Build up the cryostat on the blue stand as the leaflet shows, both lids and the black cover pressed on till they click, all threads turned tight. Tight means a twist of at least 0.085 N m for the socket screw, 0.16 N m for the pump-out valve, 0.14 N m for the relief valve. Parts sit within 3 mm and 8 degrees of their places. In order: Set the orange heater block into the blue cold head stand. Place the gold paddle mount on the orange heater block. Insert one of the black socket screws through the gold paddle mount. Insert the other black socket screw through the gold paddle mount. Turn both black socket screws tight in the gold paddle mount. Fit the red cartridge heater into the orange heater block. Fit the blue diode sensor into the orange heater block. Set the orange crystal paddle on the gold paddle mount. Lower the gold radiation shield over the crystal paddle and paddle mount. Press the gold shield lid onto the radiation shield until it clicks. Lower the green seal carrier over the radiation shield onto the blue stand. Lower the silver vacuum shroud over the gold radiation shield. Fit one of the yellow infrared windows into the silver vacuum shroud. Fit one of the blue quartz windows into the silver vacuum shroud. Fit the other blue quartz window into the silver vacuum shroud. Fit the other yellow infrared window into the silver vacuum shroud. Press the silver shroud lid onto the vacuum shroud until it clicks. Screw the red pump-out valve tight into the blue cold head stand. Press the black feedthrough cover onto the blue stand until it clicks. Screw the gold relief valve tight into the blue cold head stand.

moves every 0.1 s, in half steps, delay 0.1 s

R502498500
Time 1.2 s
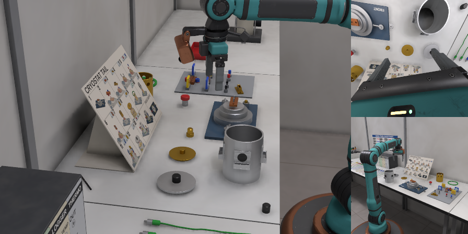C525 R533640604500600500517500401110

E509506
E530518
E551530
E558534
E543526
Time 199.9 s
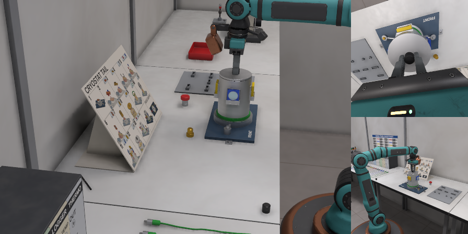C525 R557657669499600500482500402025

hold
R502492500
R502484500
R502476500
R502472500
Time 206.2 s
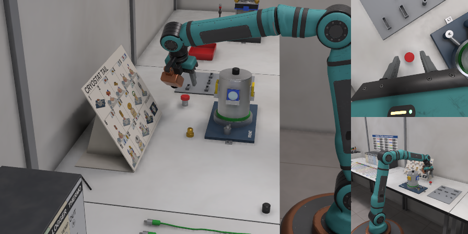C525 R515684707522589539589498454054

R500516500501498502500
hold
hold
hold
R501510497
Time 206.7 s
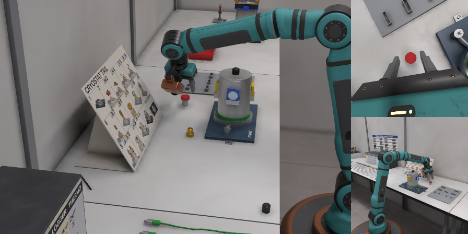C525 R515689707520589541590500457054

R501524497
R501536497
R502538499501500502500
R502536499
R504534498
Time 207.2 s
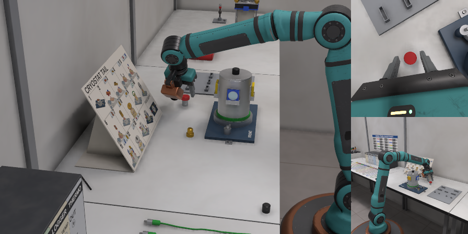C525 R515695707520589541590500456054

R501522497
hold
hold
hold
R504496498500500500460
R504496498500500500460
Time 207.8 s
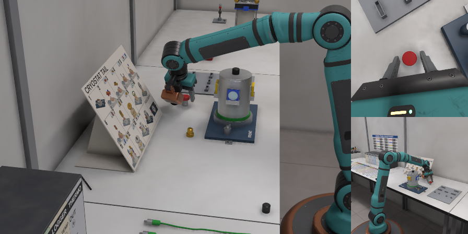C525 R515699707519589541590500457054

R502498499500500500460
R502498499500500500465
hold
hold
R503480496
R503462492
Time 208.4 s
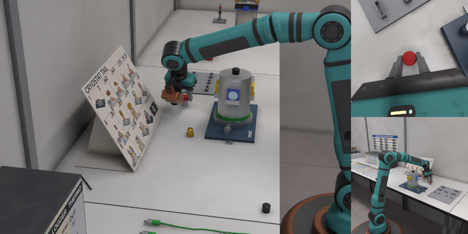C525 R515699707520589541590500457035

R507448468500496500500
R510450442500492500500
R514460409503490501500
R518470386503488501500
R522478372501488502500
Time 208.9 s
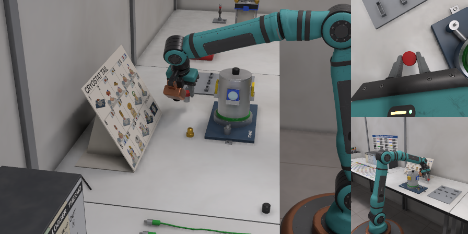C525 R516690697518589542592501460035

R526482370498488501500
R533484371498490501500
R539484372498490501500
R550484374499490503500
R560482380499490503500
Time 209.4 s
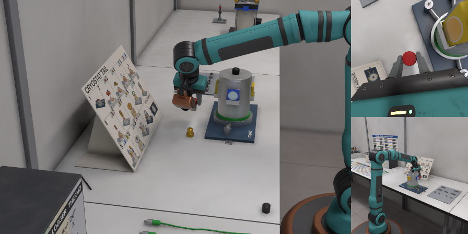C525 R522687670514589544595501468035

R573480388499490503500
R584478399498488501500
R594472414499488498500
R597468430499488498500
R588474449501490498500
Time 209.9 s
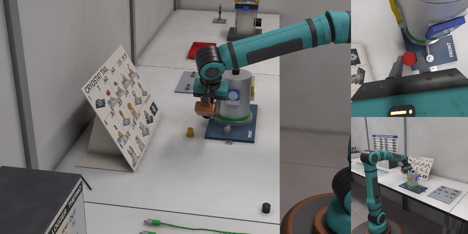C525 R538683649509589545597502477035

R572486465501492498500
R547510480
R524526489500496498500
R511526496500498498500
hold
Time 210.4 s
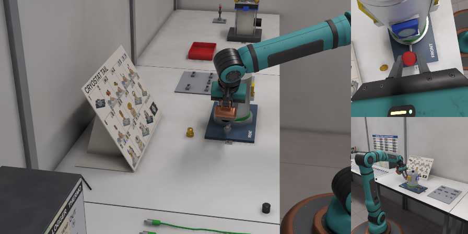C525 R549683642508588546598501481035

hold
hold
hold
R500506500498500500500
R500516500
R500520500498502500500
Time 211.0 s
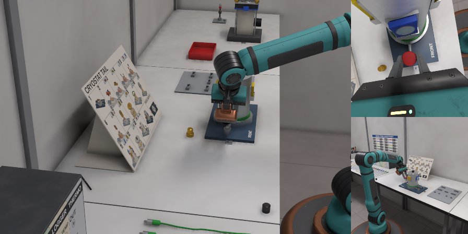C525 R550685642508589546598501482035

R500520500
R502516500
R502514500498502500500
R502508500498516500500
R502504500500532500500
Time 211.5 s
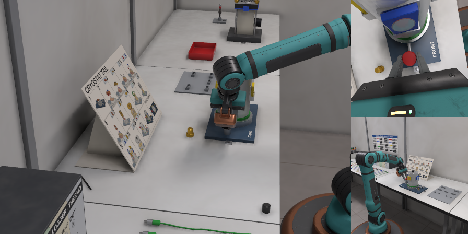C525 R549689642509589545598500480035

R504502499500546500500
R504502499500550500500
R504502499500552500500
R504502498500548500500
R504502498500536500500
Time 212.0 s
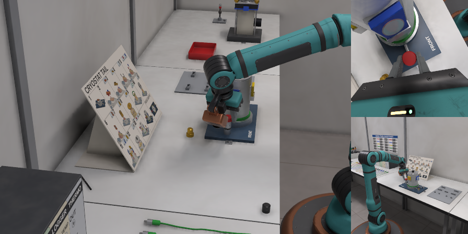C525 R550690642522589540587500450035

hold
hold
R502500499
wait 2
R514500515500500500510
R522500526500500500503
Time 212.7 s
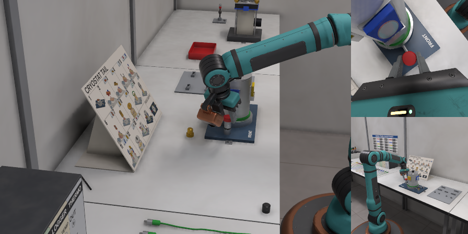C525 R550690642527589537580500440035

R515498524
R496496505
R477498480
R468498464
R471498461
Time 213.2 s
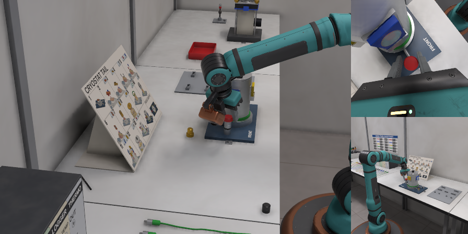C525 R551690644527589537580500440039

R481498467
R500498483
R516498501
R530498520
R533498535
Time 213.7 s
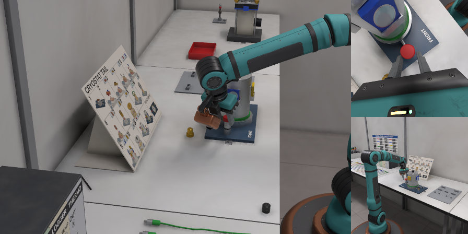C525 R548690639527589537580500440038

R531498539
R523498535
R505498516
R489498498
R473498477
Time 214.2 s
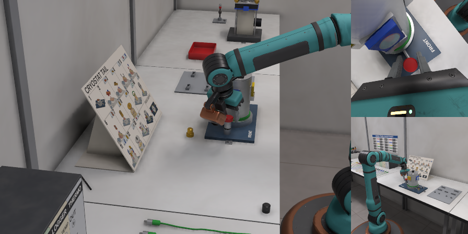C525 R552690646527589537580500440038

R468498464
R471498461
R482498466
R500498483
R516498501
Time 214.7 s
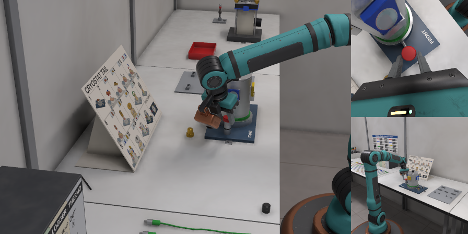C525 R547690639528589537580500440038

R528498521
R533498535
R533496541
R523496535
R506498518
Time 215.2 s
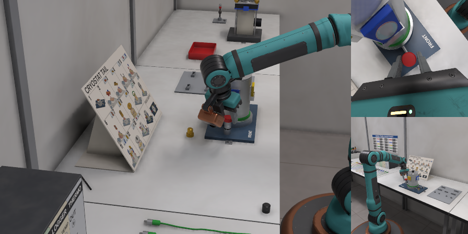C525 R551690643527589537580501441039

R489498498
R473500477
R468498464
R471498461
R482498466
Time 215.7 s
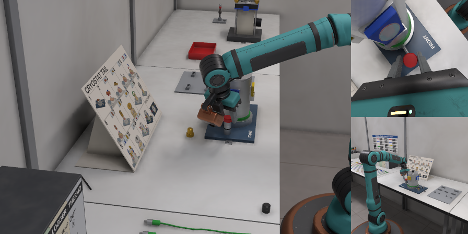C525 R550690642527589537580500440039

R500498483
R516498501
R530498523
R533498535
R534498539
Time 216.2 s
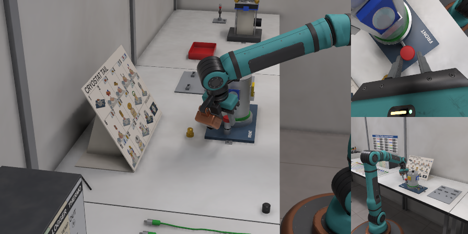C525 R549690640527589537580500441039

R523498535
R505498516
R489498498
R473498477
R468498464
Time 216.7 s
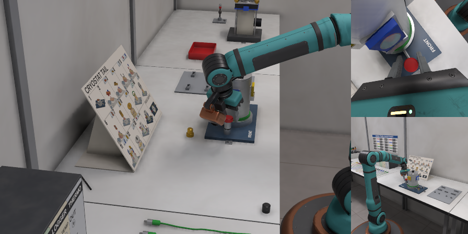C525 R552690645527589537580500440038

R471498461
R482498466
R500498483
R516498501
R530498523
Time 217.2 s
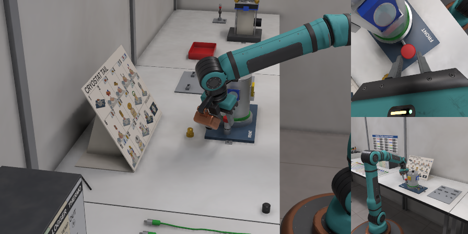C525 R547690639527589537580500440038

R535498537
R533498541
R522498533
R505498516
R489498498
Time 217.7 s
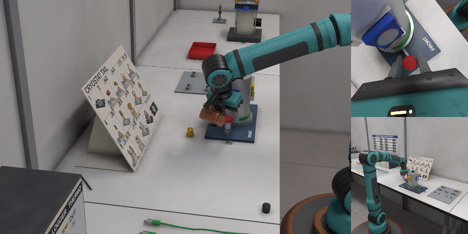C525 R552690645527589537580501440038

R474498479
R469498465
R476498468
R488498477
R496498488
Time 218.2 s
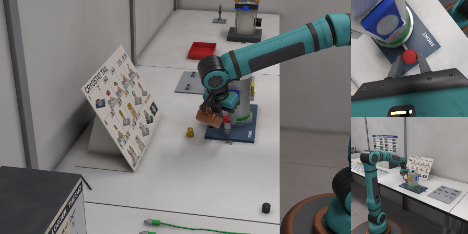C525 R549690641528589537580500440039

R501498494
hold
hold
hold
R507498500
R514498502
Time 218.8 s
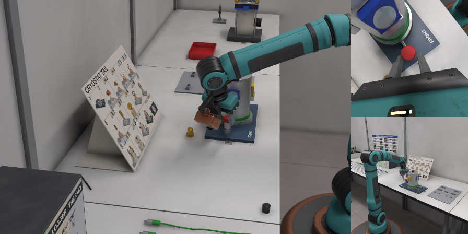C525 R548690640527589537580500440038

R524498515
R530498530
R532498536
R522498533
R505498516
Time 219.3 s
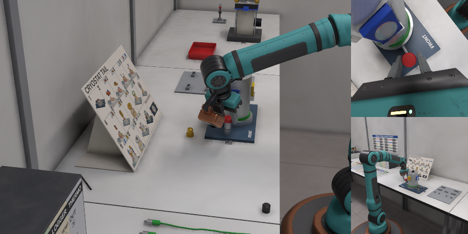C525 R551691643527589537580501441039

R489498498
R473500477
R468500464
R471500461
R482500466
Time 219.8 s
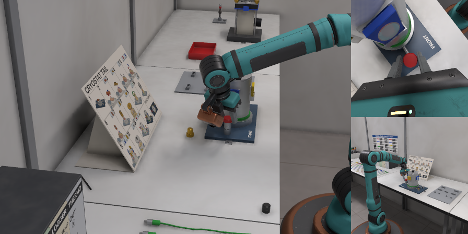C525 R550691642527589537580500440039

R500500483
R516498501
R530496523
R535498537
R533498541
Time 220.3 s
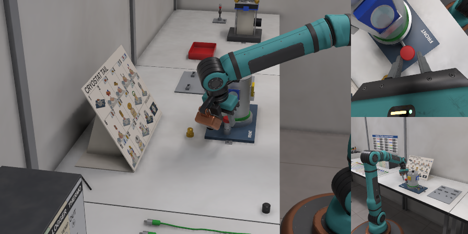C525 R549691640527589537580500441039

R522498533
R505498516
R489498498
R474498479
R468498464
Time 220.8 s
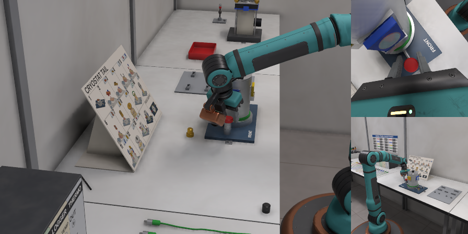C525 R552691645527589537580500440038

R470498460
R481498464
R496498481
R516498501
R528498521
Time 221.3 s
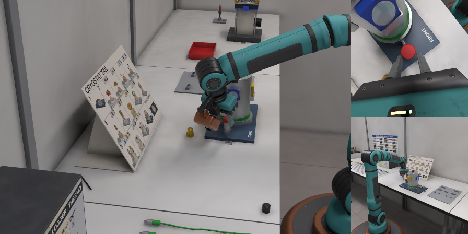C525 R547691639528589537580500440038

R533498535
R531500535
R519500526
hold
R505500506
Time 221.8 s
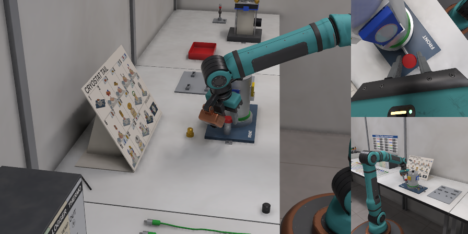C525 R551691644526589537581501441038

hold
R501498502
hold
hold
R494498489500500500503
R488498481
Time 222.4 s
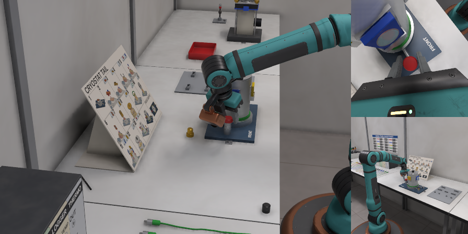C525 R552691645527589537580500440038

hold
R494498489500500500488
R500498497
hold
hold
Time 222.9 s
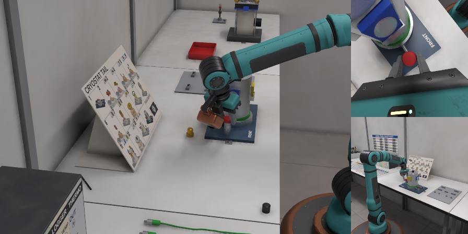C525 R550691642527589537580500440035

R502498499498502501500
R502498499498520501500
R503498498500540500490
R503498498500558500500
R504498499500566500500
R504498499500568500500
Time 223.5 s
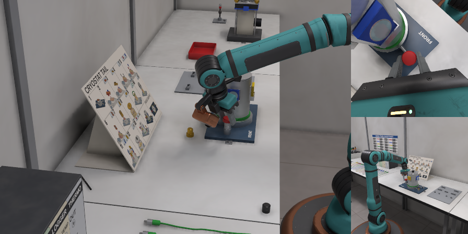C525 R550691642534589530566500425036

R504498498502562501500
R504498498502546501500
hold
hold
hold
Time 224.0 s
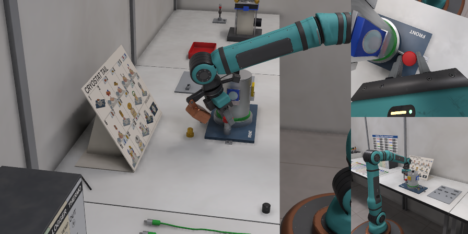C525 R550691642542589518539500408035

hold
R503498499500504500511
hold
hold
hold
R500498500
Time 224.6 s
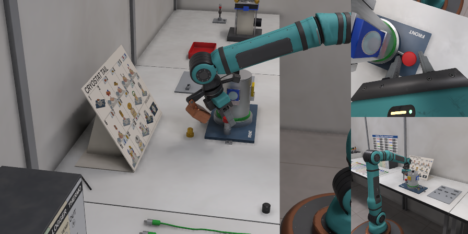C525 R550691642542589517538500407046

hold
hold
hold
R503478499
R503458497
R506444481499500504500
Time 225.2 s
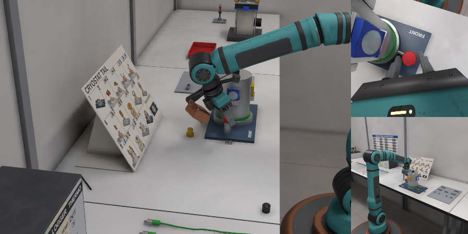C525 R550691642542589517537500407046

R508450458497500507500
R514466422497502514500
R519484389495502517494
R523496367494502521500
R521504358490502524500
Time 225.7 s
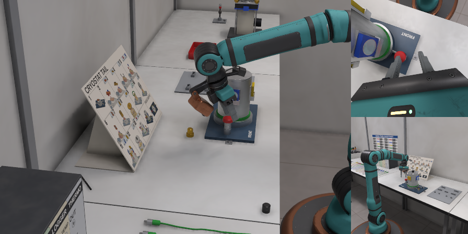C525 R552682631537592516537501407046

R522508356488502525500
R522510354487502527500
R520510353487502527500
R520510353487502527500
R519510353487502527500
